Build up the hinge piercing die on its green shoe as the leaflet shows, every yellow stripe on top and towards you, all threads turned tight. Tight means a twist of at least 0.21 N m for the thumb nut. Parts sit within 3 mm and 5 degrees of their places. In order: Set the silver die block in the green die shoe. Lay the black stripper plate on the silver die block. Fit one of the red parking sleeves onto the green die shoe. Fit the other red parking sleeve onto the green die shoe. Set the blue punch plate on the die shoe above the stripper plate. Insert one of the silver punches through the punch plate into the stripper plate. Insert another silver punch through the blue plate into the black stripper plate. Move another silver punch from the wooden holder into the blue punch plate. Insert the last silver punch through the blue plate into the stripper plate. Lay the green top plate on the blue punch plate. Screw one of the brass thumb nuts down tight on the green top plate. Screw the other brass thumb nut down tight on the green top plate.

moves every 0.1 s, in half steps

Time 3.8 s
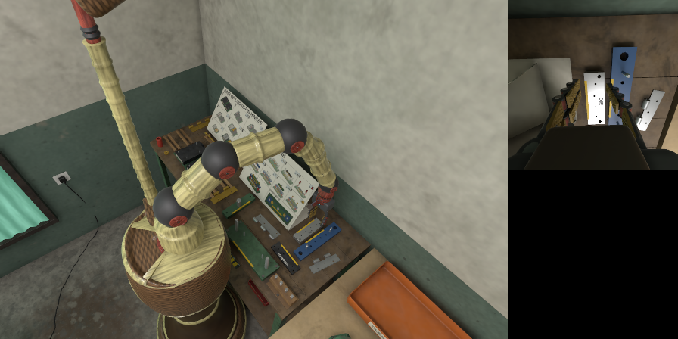C549 R583814451500600500563500422055e531657429

R440476446
R455498459
R469518473
R484526486
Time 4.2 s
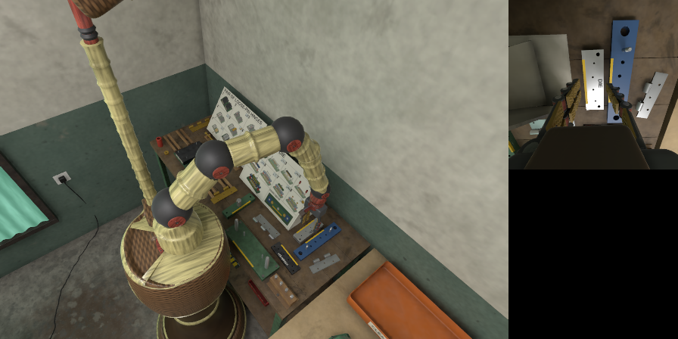C549 R575815444500600500563500422055e528652425

R496520494
R500510498
R498506496
hold
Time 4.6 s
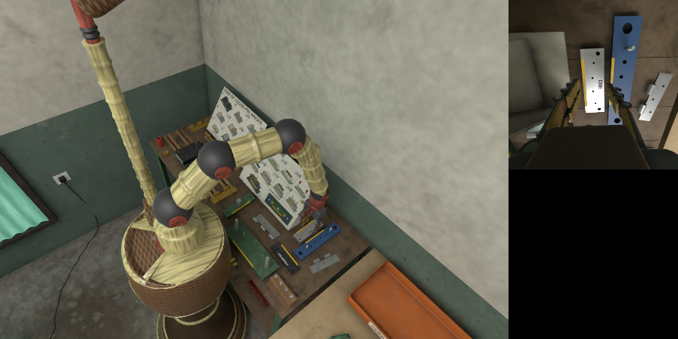C549 R575818444500600500563500422055e529655425

hold
hold
R498498498
R498502498
R498504498
